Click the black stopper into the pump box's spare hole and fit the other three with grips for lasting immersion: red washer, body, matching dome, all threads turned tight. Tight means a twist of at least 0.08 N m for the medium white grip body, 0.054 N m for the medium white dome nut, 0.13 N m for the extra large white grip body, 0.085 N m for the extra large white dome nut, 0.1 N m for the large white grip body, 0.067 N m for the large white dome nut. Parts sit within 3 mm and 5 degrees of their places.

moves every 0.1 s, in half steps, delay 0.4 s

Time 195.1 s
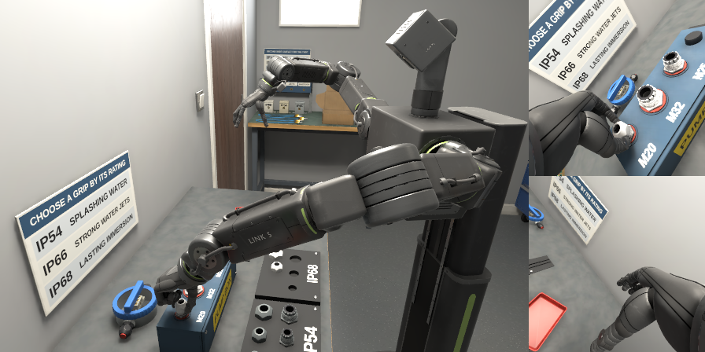C522 R489570534500600500401500490080t513490603i518589604m503590605r489590602l476588586e574536579 L459625384500600500590500457010t513477604i513445605m505464560r491466554l482467548e542546353

L504498499502580502500
L504498501502572502500t501485496m500500498r500500498l500499498
L504498501500568500500
L504498499500568500500t498485495m500499498r500499498
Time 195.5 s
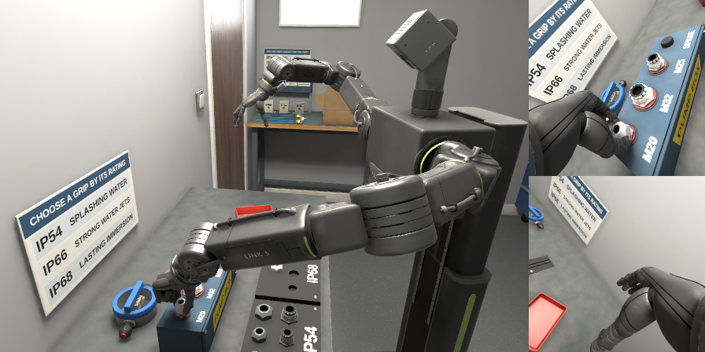C522 R490570534500600500401500490080t513490603i518589604m503590605r489590602l476588586e574536579 L459625385501600499574499432009t512476604i513445605m505464557r492467552l483467546e543557350

L506498499500558500500
L506498501500536500500
hold
Lt496486495r500499499l500499499
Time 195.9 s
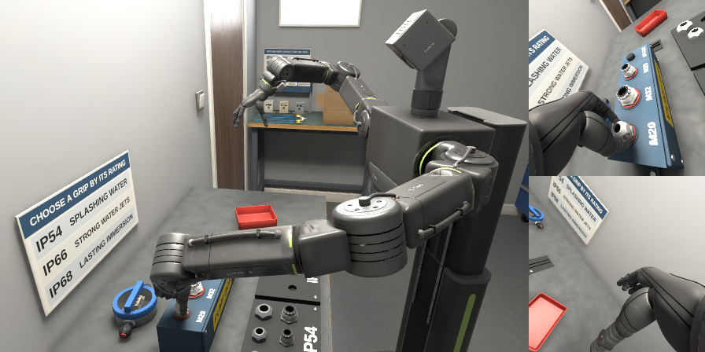C522 R489570534500600500401500490080t513490603i518589604m503590605r489590602l476588586e575536579 L459625384500600500536500407009t515476604i513445605m505464555r492467550l482466544e537566356

hold
hold
L506498499500496500500t498492498i502510498e498492500
L506496499500492500500t500499500i500501500l500501501
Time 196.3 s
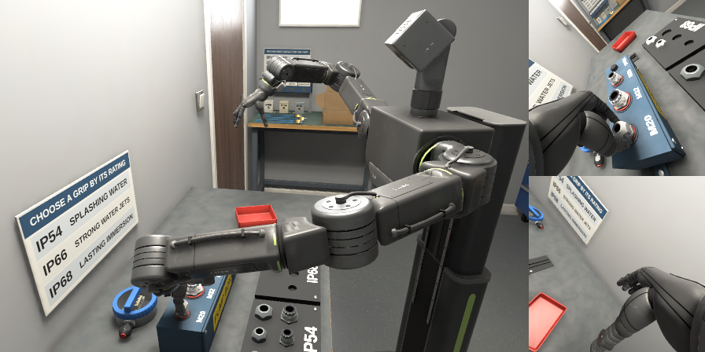C522 R489570534500600500401500490080t513490603i518589604m503590605r489590602l476588586e575536579 L459625384500600500511500401009t516476604i512445605m505463553r492466548l482466544e532569364

L506480499500488500500t501501500i500499500r500501501
L506462501500484500500t501501500i500499500
L509458506500474502500t500502500i500498500
L515466514500464500500t500503500i500498500
